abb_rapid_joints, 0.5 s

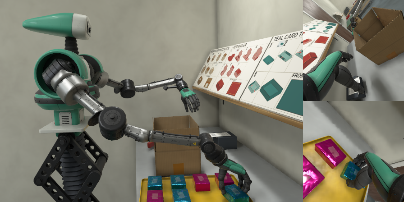R joints 45 26 -30 43 51 -44 -19, 638 -328 35, 0 -1 -100, 98 21 0, 52, tips 15 12 124, 21 79 125, 4 79 125, -12 80 121, -27 75 109. L joints 56 38 -34 59 94 -80 -82, 593 256 231, 21 -15 -97, -12 98 -18, 96, tips 15 12 123, 21 -106 124, 4 -107 125, -13 -107 122, -28 -104 102. Torso joints 366. Base. Camera 342 -1196 503, 2 99 -14, 100 -3 -6
T_ROB_R: MoveAbsJ [45.0,26.5,-30.4,42.8,50.6,-43.6,-18.8], vmax, fine, tool0;
T_ROB_R: g_MoveTo 52.0;
T_ROB_R: Set_thumb [15.5,12.1,124.2];
T_ROB_R: Set_index [21.4,79.0,125.1];
T_ROB_R: Set_middle [3.9,79.2,125.1];
T_ROB_R: Set_ring [-12.2,80.0,121.5];
T_ROB_R: Set_little [-27.3,75.0,109.1];
T_ROB_L: MoveAbsJ [55.6,38.0,-34.0,59.2,94.2,-80.2,-82.1], vmax, fine, tool0;
T_ROB_L: g_MoveTo 96.0;
T_ROB_L: Set_thumb [15.0,12.4,122.9];
T_ROB_L: Set_index [21.3,-106.3,123.9];
T_ROB_L: Set_middle [4.0,-106.6,125.0];
T_ROB_L: Set_ring [-12.7,-106.7,121.6];
T_ROB_L: Set_little [-28.4,-104.3,101.7];
Set_torso [365.7];
Set_base [0.0,0.0,0.0];

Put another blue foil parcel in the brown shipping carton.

T_ROB_R: MoveAbsJ [45.6,33.3,-32.2,66.7,51.7,-60.2,-11.4], vmax, fine, tool0;
T_ROB_R: g_MoveTo 37.1;
T_ROB_R: Set_thumb [16.0,23.1,123.3];
T_ROB_R: Set_index [21.2,71.7,124.3];
T_ROB_R: Set_middle [4.0,74.9,124.3];
T_ROB_R: Set_ring [-12.3,80.2,121.4];
T_ROB_R: Set_little [-27.4,74.9,109.1];
T_ROB_L: MoveAbsJ [55.6,37.9,-34.1,58.8,94.1,-80.2,-82.3], vmax, fine, tool0;
T_ROB_L: Set_thumb [15.1,11.9,122.9];
T_ROB_L: Set_index [21.3,-106.2,124.0];
T_ROB_L: Set_middle [4.4,-106.9,125.1];
T_ROB_L: Set_little [-28.6,-105.2,101.6];
Set_torso [366.8];
Set_base [-0.1,0.1,0.0];
